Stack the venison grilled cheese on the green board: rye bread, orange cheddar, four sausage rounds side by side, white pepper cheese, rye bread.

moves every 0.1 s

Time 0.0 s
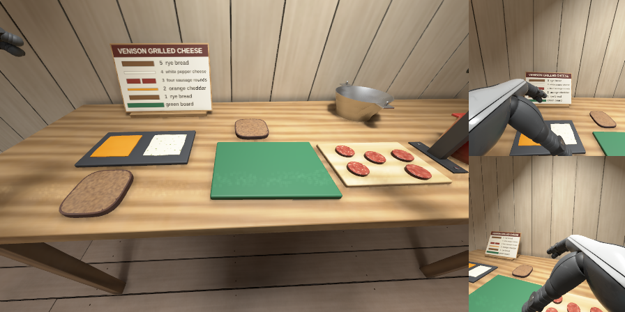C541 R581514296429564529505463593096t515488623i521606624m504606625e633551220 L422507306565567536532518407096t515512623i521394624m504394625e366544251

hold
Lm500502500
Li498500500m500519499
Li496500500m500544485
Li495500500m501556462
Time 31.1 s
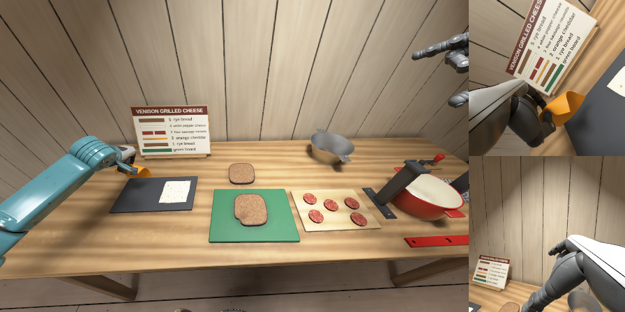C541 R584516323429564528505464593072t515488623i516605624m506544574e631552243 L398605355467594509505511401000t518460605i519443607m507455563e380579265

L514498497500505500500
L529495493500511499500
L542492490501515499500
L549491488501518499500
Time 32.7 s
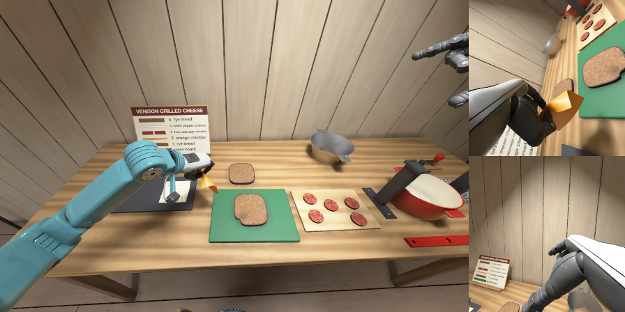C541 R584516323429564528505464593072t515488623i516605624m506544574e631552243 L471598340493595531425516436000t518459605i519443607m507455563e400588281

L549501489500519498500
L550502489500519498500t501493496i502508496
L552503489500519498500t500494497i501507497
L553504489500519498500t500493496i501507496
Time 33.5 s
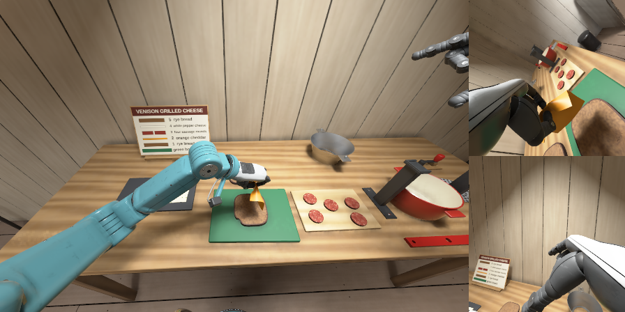C541 R584516323429564529505464593072t515488623i516605624m506544574e631552243 L518601331515594529403519488000t519458605i520443607m507455563e427590293

L532509493500514499500t501487492i501514492
L516514495500510499500
L499519498t502487492
L487523499t502490495i501511494
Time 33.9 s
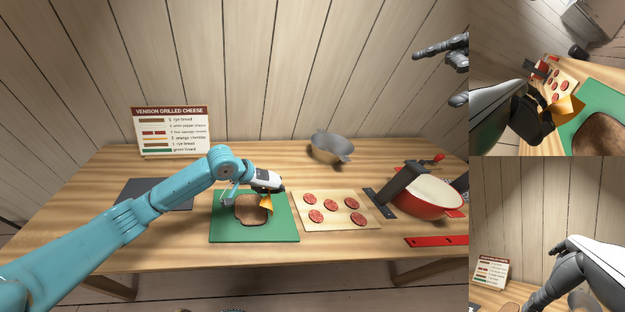C541 R584516323429564528505464593072t515488623i516605624m506544574e631552243 L526607328520594527402520503000t518458604i520443607m507455563e431590293

L481523500500500499500t501494498i500507497m500499499
L479522501t501495498i500506497
L478521501
L478521501t501494497
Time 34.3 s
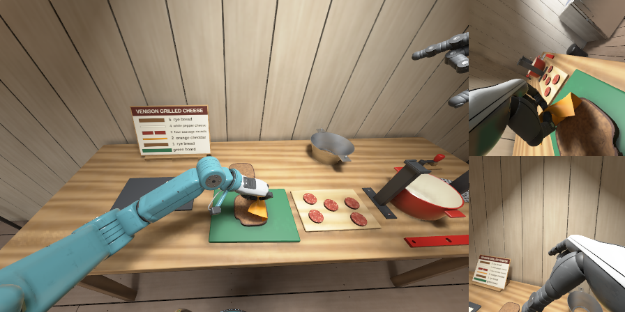C541 R584516323429564528505464593072t515488623i516605624m506544574e631552243 L518616328521594527402521503000t517459605i519443608m506454562e423594288

L479521501m500500501
L480522501
L481522501
L483519501
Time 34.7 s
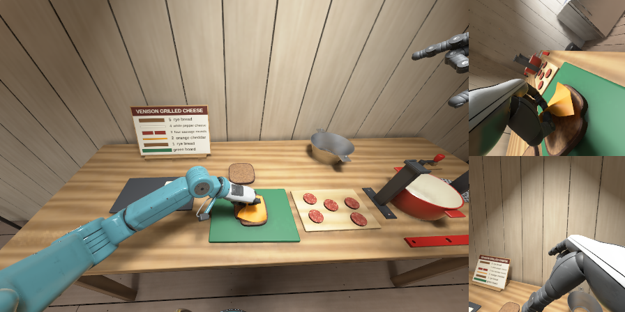C541 R584516323429564528505464593072t515488623i516605624m506544574e631552243 L511624329521594527402521503000t517459605i519443608m506454563e415595283

L490512500t501499499i500503498m500501503
Lt500508500i499496499m500501506
Lt500513502i498491500m500502508
Lt500514502i498490500m500500506
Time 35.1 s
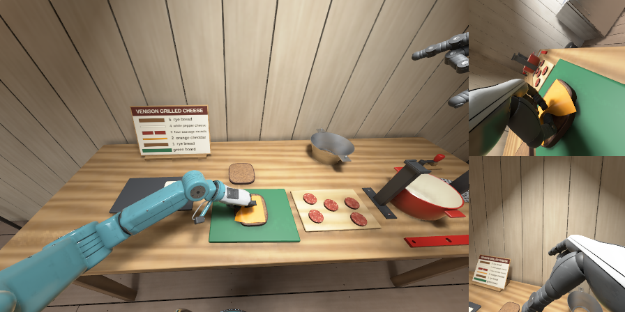C541 R584516323429564528505464593072t515488623i516605624m506544574e631552243 L507628329521594527402521503003t517465606i518439607m506456568e413595282

Lt500509502m500500506
Lt500503500i500498500m500500504
hold
hold
hold
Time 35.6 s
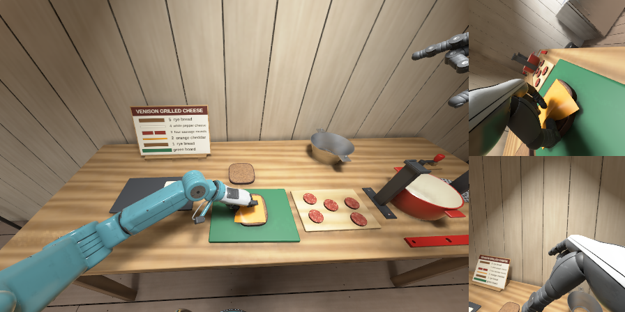C541 R584516323429564528505464593072t515488623i516605624m506544574e631552243 L507628329521594527402521503014t517473607i517433608m506456574e413595282

hold
R498512500500498497500t500505501i499495501 L494492500t499506500i499495500
R497525500499496494500t500511501i499489501 L488483501t499507500i499493500
R495539501499494490500t500512501i500489501 L484475502i499494500
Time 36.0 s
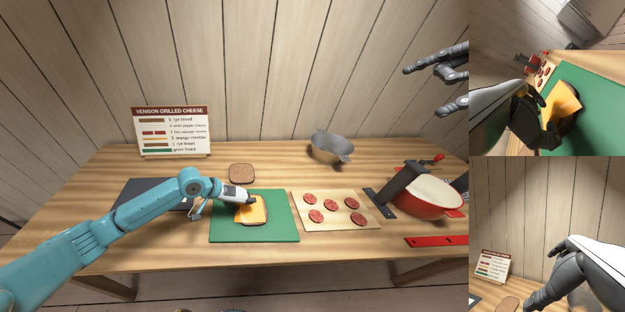C541 R584523322431568526499464593060t515495624i515597625m506544574e631553242 L504623329521594527402521503022t517478607i517428608m506456574e411594282

R493549501499493488500t500511499i500488496 L483473501500499500500
R492554501499492487500t500510494i500487488 L483479503500493501500
R493555500499492487500t500512487i500492491 L483488503500487501500
R492555500499491487500t500505493i500496492 L480494503499482501500
